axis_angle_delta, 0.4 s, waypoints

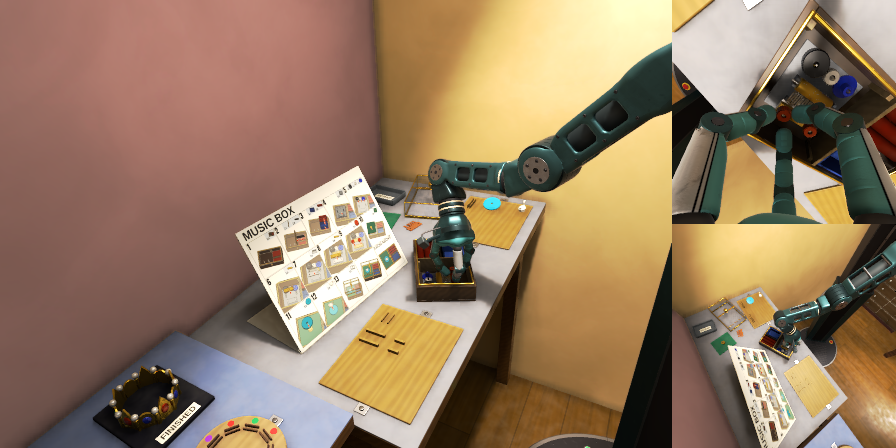R 277 -356 52, -3 3 -100, -26 -97 -2, 20, tips 0 -19 152, 16 9 152, -16 9 152. Base. Camera 727 496 734, -17 -86 -48, -96 25 -10

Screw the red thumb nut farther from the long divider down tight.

position: 0.1 0.0 0.0; rotation: 0.04 -0.04 1.00 50.5; gripper: 2.0; thumb: 0.0 0.1 0.0; index: 0.0 0.0 0.0; middle: 0.0 0.0 0.0
base: 0.0 0.0 0.0
